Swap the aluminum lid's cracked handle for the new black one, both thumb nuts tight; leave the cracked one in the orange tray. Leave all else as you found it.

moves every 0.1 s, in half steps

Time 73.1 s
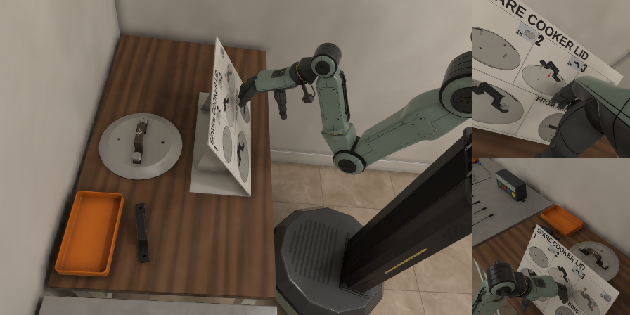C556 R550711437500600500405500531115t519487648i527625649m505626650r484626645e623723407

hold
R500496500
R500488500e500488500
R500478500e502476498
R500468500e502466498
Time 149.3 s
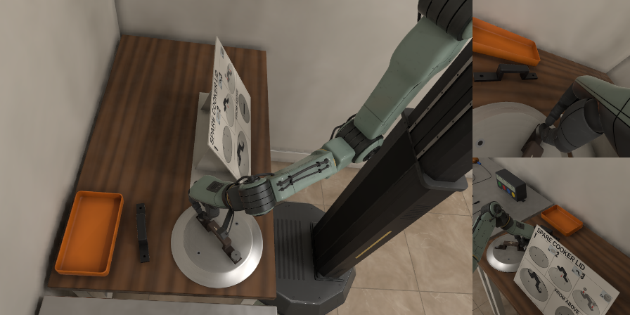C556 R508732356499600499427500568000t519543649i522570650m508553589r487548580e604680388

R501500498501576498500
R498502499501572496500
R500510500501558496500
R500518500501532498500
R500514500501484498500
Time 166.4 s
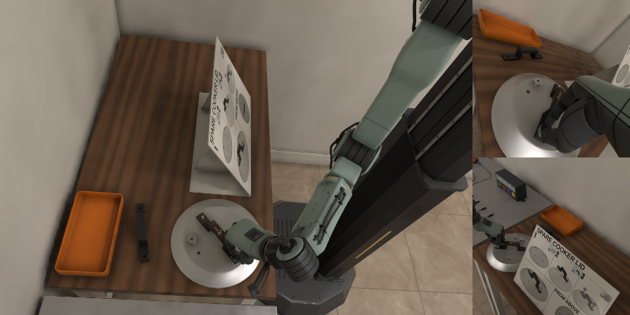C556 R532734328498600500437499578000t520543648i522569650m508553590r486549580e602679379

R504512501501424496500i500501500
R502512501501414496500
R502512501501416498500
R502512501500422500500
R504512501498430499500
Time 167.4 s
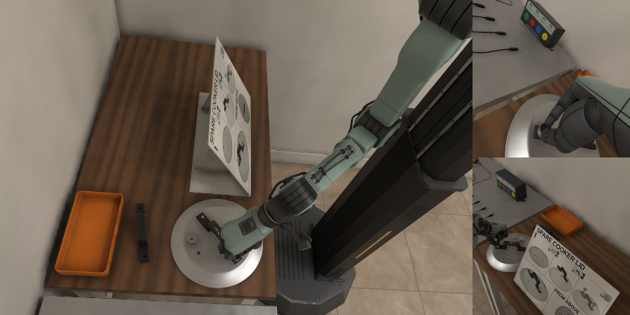C556 R532734328499600500409500459000t519543649i522568650m508553590r486549580e621679402

R504514501500452500500
R501514502501452498500
R499514502501450498500t500499500
R500514500501456498500i499503501
R502514501501476498500
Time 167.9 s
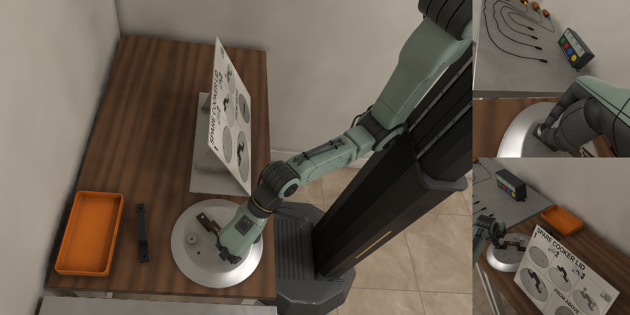C556 R532734328499600500433500426000t519543649i522568650m508553590r486549580e622679400

hold
Ri499505502
R498500499500500500500
Ri499505501
hold
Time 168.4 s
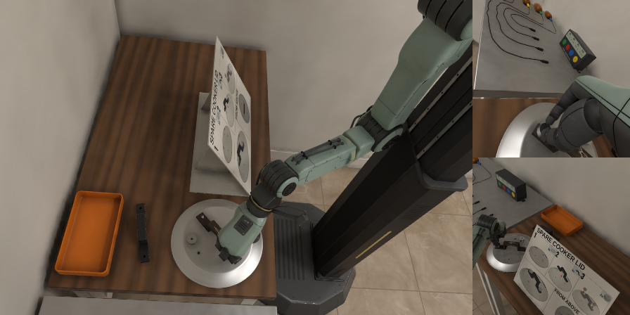C556 R532734328499600500433500426001t519543649i521572651m508553590r486549580e622680400

Ri500500499
R502502501
R502502501500496500500t500500499i500498499
R502506501500478500500i500498500
R501512502500460500500t501499500i500498500
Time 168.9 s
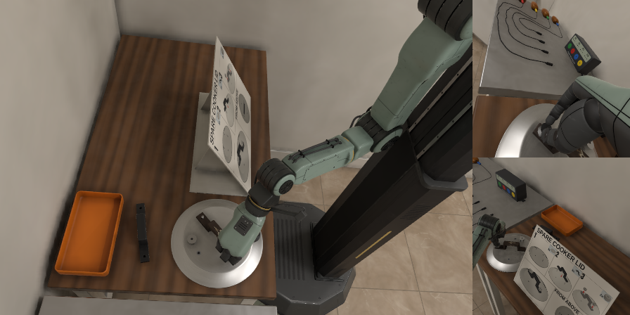C556 R533734328499600500442499419000t519543648i521571651m508553590r486549580e621680399

R501512502501448498500
R501512502501442498500i500498499
R499512502501438498500i501497499
R499512502501432498500
R502512501501424498500
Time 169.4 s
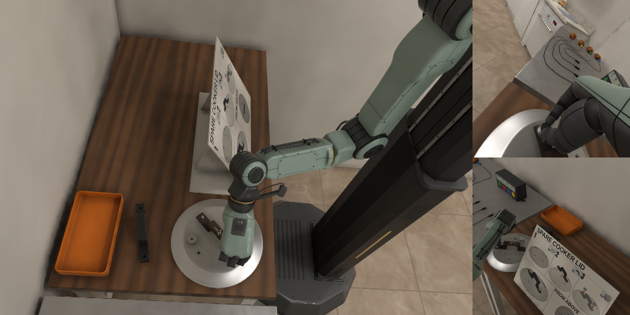C556 R533734328499600500497500400000t520543648i522571650m508553590r486549580e610680392

R502512501501418498500i500497499
R499512502501414498500i500497499
R499512502501412498500t499499501
R500512500502410499500
R498512499502430499500t499498501
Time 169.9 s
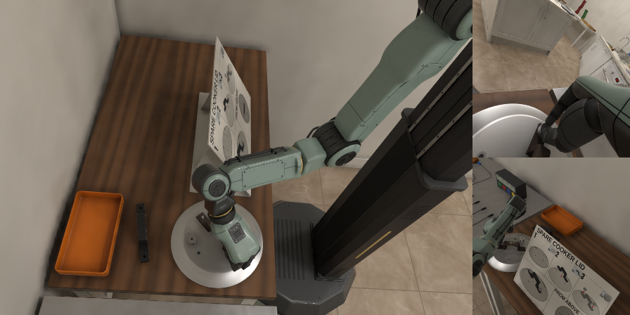C556 R533734328499600499565501424000t520543649i521570650m508553590r486549580e588677383

R498512499501468496500i500497500
hold
Rt498498501
hold
R498506499500508500500t498498500
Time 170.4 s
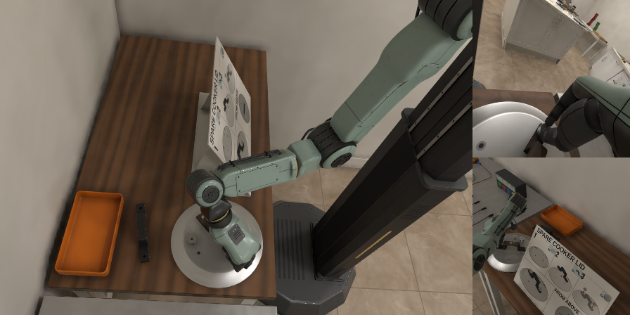C556 R533734328500600500575500434000t520543649i521569651m508553590r486549580e584676380

R498496499500522500500i500498499
R498492499500542500500
R499494502500564500500t499500500
R501498502500578500500t501501500i500502501
R502500501498582501500t501502500
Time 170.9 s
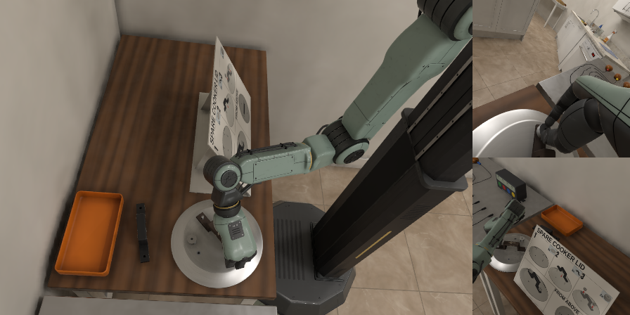C556 R533733328501600501537500407000t518542649i522568650m508553590r486549580e596679387

R500500500499580502500
R500500500499580502500i500501500
R500500500499576502500
R500498500499568502500
R500498500499564504500
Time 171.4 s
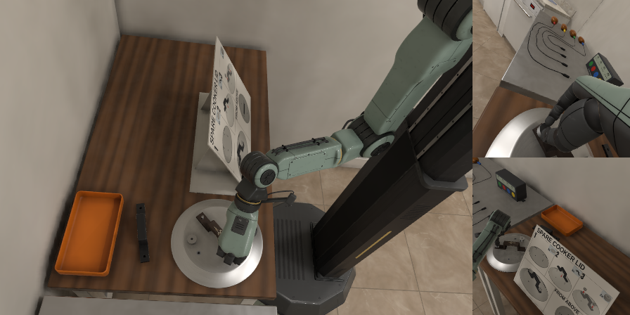C556 R533733328501600501461501408000t519543649i522570651m508553590r486549580e615680395

R500500500499560504500
R500500500499554502500
R501498498499550502500
R501498498499550502500
R500500500499550502500
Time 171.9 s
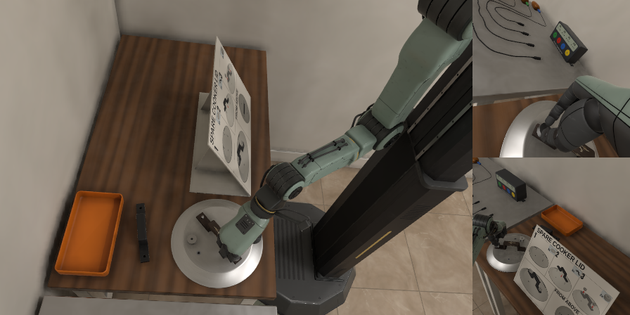C556 R533733328501600500424500435000t519543649i522570651m508553590r486549580e623679401

R500500500499548502500
R500500500500548500500
R500500500500550500500
R499500498502550501500
R499500498502552501500
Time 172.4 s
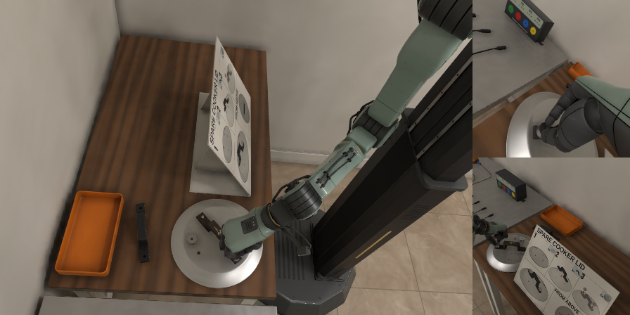C556 R533733328500600500402500482000t519543649i522570651m508553590r486549580e620679402

R500500500500558500500
R500500500500562500500
R501500498501568498500
R501502498501576498500
R499502498502580499500
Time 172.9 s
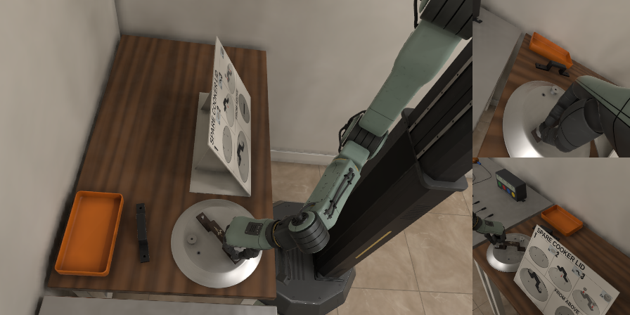C556 R533733328499600499411500545000t519543649i522570651m508553590r486549580e611680392

R501500498502580499500
R500506500501570498500
R502516501501550496500
R502516501501506496500
R502514501501452496500
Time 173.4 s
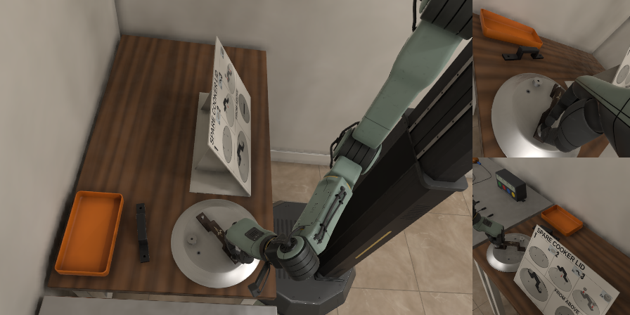C556 R532734328499600500432499574000t519543649i522569650m508553590r486549580e603679380

R502514501501420498500
R504514501501412498500
R504514501501416498500
R502514501501424498500
R504514501501430498500t500500499
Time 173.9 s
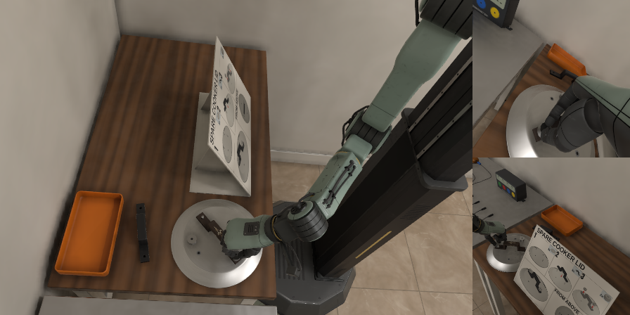C556 R532734328499600501401499514000t520543649i522569650m508553590r486549580e614680397

R504514501499436498500
R504514501499442498500
R503514503501446498500
R504514501501448498500
R504514501501450498500i500502500
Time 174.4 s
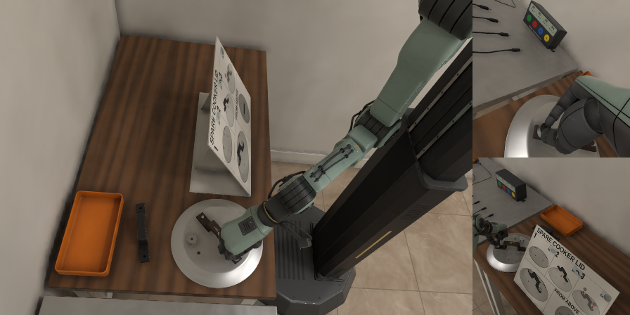C556 R532734328499600500408500461000t520543648i522568650m508553590r486549580e622679402

R503514503501450498500
R503514503501450498500t499500501i499503501
R503514503501450498500
R503512503501450498500
R502514501501450498500
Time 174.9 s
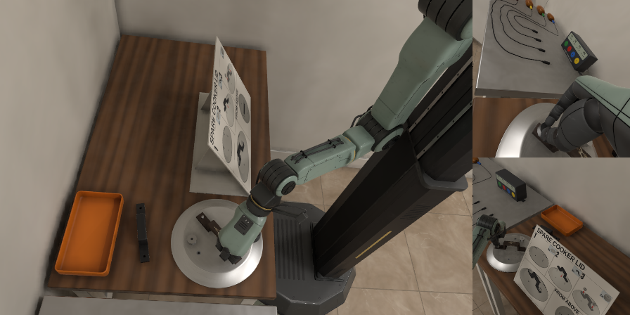C556 R533734328499600500435499424000t520544649i522569650m508553590r486549580e622679399

R502514501501448498500t499498500
R501514502501442498500i499503501
R501514502501438498500i499504501
R502514501502432499500
R502514501502424499500
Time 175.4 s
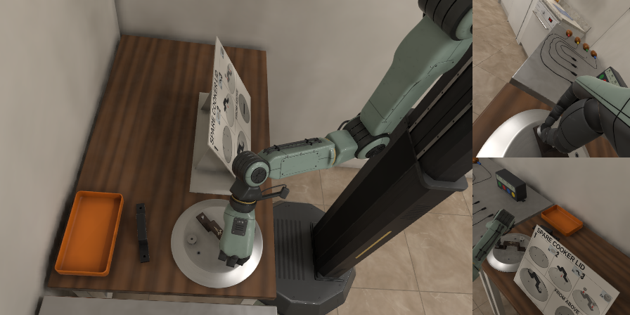C556 R533734328499600499485499401000t519543648i522568650m508553590r486549580e611680393

R501514502502420499500
R501514502501414498500i499505501
R501514502501410498500t500498501i499505501
R499514502502410499500
R500514500502422499500
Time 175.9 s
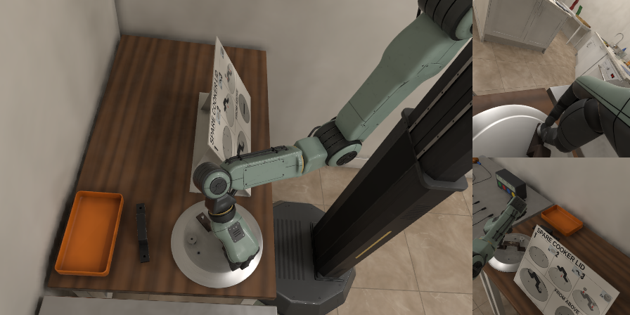C556 R533734328499600499567500425000t520543649i522569650m508553590r486549580e589677383

R500514500501456498500i499505502
R501514502501486498500i499506502
Rt498498501
R502514501
hold
Rt499497500i499507501
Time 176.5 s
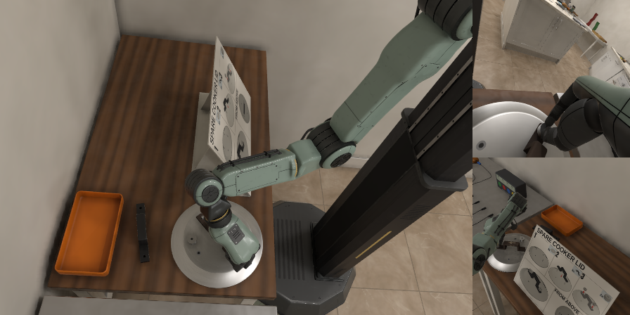C556 R533734328500600500575500434000t519544649i522569650m508553590r486549580e584676380

R500508500500506500500
R500498500500522500500
R500492500500544500500
R500494500499564502500t500499500i499501501
R502496501498576501500t501501500i501496500
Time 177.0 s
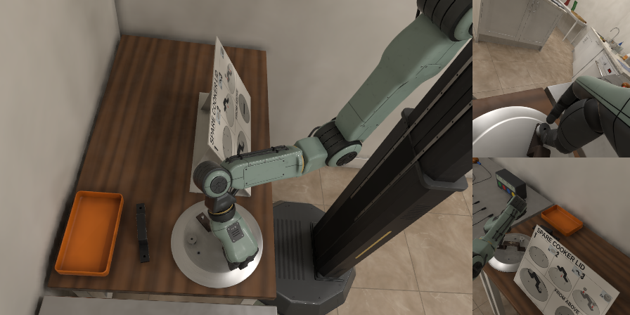C556 R532733328500600501551501414004t518541649i521575651m508553590r486549580e592678385

R502498501498580501500t501502500i501495499
R500500500499580502500
R500500500499578502500
R500500500499574502500
R500500500499570504500
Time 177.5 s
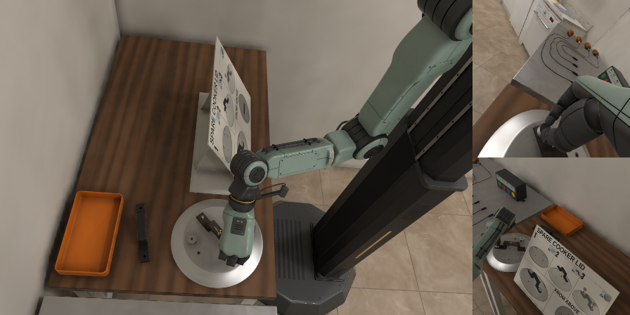C556 R533733328501600501486501401000t519543649i522570650m508553590r486549580e612680393

R500500500499564504500
R500498500497558503500
R500498500499554504500
R500500500499550502500
R501500498499550502500
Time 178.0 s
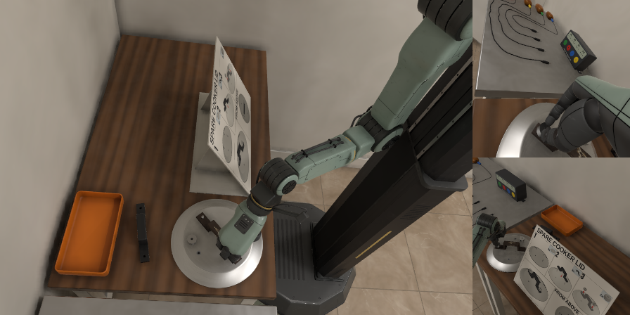C556 R533733328500600500431500428000t519543649i522570650m508553590r486549580e622679400

R501500498499550502500
R500500500500548500500
R500500500500548500500
R499500498500550500500
R499500498500550500500
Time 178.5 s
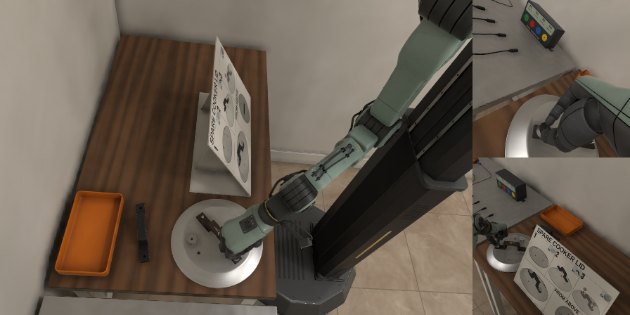C556 R533733328500600500405500468000t519543649i522570650m508553590r486549580e621679403

R500500500502552501500
R502500501502558501500
R501500498500562500500
R500502500501568498500
R498502499501576498500
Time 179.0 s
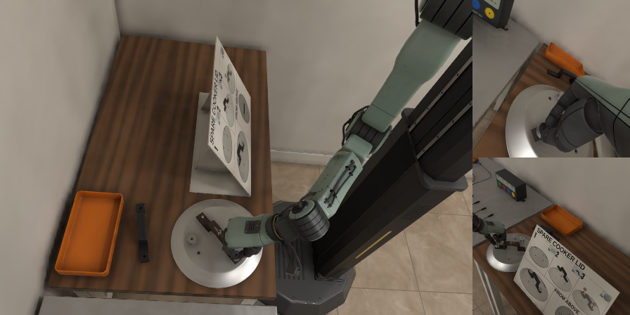C556 R533733328499600499402500517000t519543649i522570650m508553590r486549580e613680396

R499500498502580499500
R501500498502580499500
R500506500501568498500
R502516501501550496500
R502516501501508496500
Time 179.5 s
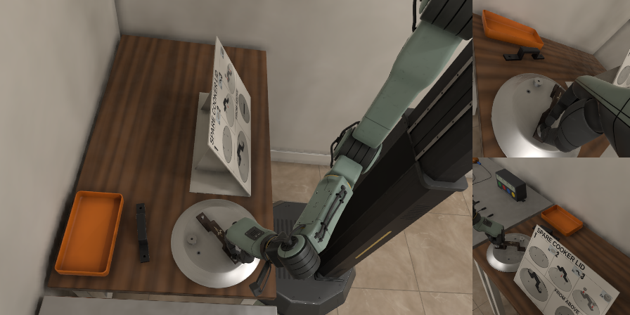C556 R532734328499600499438500579000t519543649i522570650m508553590r486549580e602679379

R502514501501452498500
R502514501501420498500
R504512501501412498500
R502512501501416498500t500500499
R502514501501424498500
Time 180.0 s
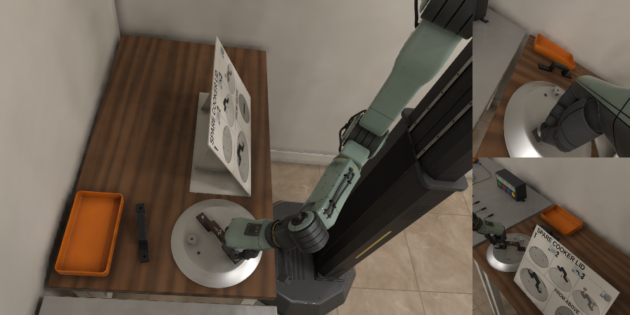C556 R533734328499600500406499534000t520543649i521570650m508553590r486549580e612680394

R504512501501430498500i500500501
R504512501498436499500
R504512501498442499500
R504514501501446498500
R504514501501448498500i500502500
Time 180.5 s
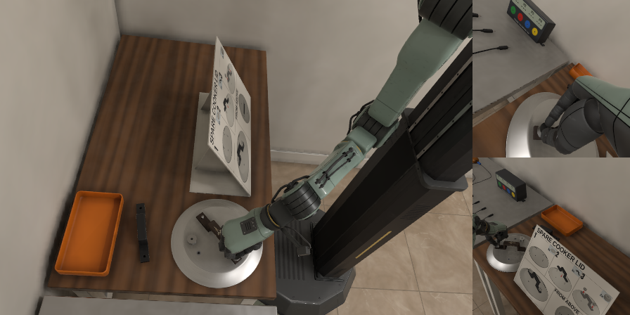C556 R532734328499600500403499475000t520543648i522569650m508553590r486549580e621679402

R503514503501448498500
R503514503501450498500
R504514501501452498500t500500501
R503514503501452498500
R503512503501450498500
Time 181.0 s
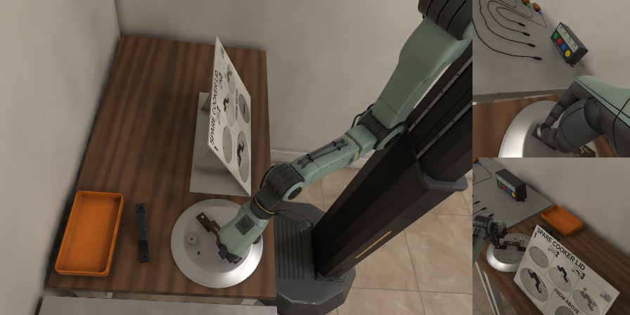C556 R532734328499600500428499431000t520544648i522569650m508553590r486549580e623679400

R504512501501448498500i499502501
R502514501501448498500
R502514501501442498500t499498501
R503514503502436499500i499503501
R501514502502432499500
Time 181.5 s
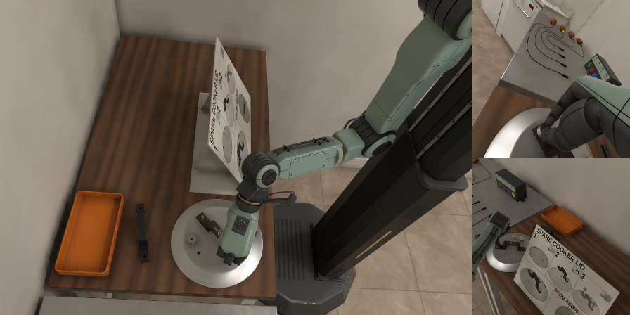C556 R533734328499600500472499404000t519544649i521569650m508553590r486549580e615680394

R502514501501426498500
R501514502501420498500
R501514502502414499500t500498500i500504501
R502514501502410499500
R502514501502410499500t500497500
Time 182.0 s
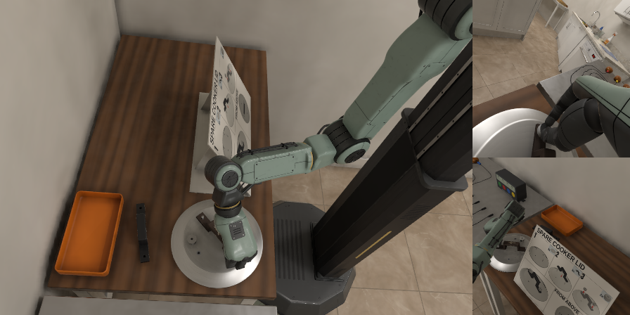C556 R533734328499600499547500412000t519543649i522568650m508553590r486549580e594678386

R499514502501422498500i499505501
R499514502501454498500
Rt499498500
Ri499505501
hold
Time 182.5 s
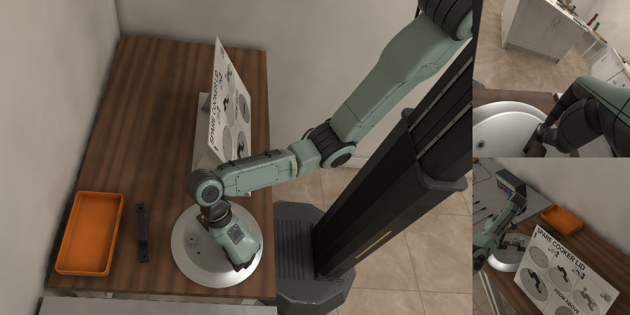C556 R533734328500600499575500434000t520543648i522569650m508553590r486549580e584676380

Ri499506501
hold
R501506502500508500500
R502496501500522500500
R500492500500542500500i499505502
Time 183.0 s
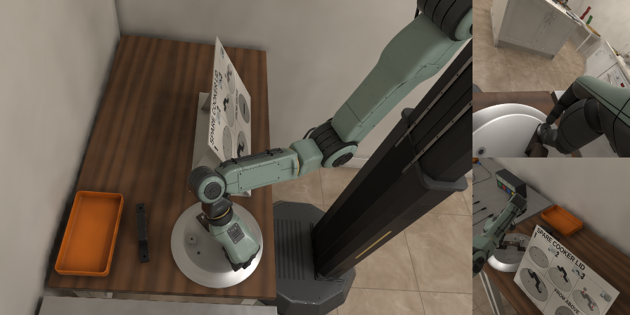C556 R533733328500600500567500425002t519541649i521574651m508553590r486549580e586676382

R500494500499564502500t500501500i500500501
R500496500499578502500i501496499
R502498501498580501500
R500500500498580501500i500497499
R500502500499580502500i500499500
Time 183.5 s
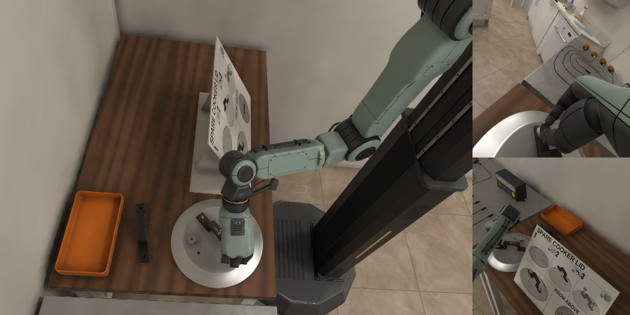C556 R533733328501600501500501400000t519542649i521570650m508553590r486549580e604680390

R500500500499576502500
R500498500499568504500
R500498500499562504500
R500500500499558502500
R500500500499554502500
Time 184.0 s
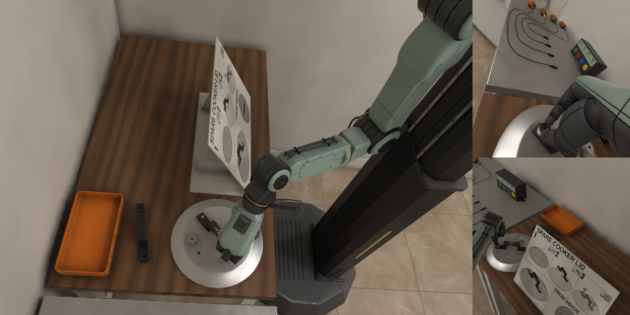C556 R533733328501600501441501419000t519542649i522570650m508553590r486549580e620680397

R500500500499550504500
R501500498499548502500
R501500498499548502500
R500500500499550502500
R500500500500550500500
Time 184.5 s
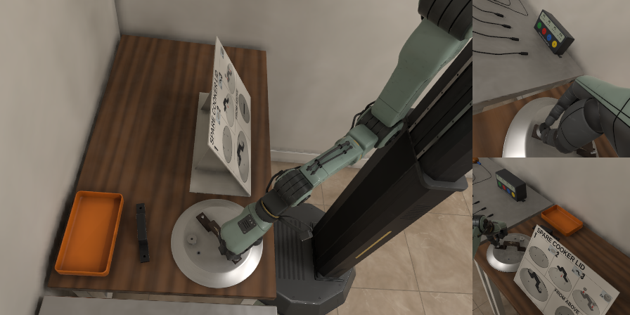C556 R533733328500600500413500450000t519542649i522570650m508553590r486549580e623679402

R500500500500550500500
R501500498500552500500
R501500498500554500500
R500500500500558500500
R500500500502562499500
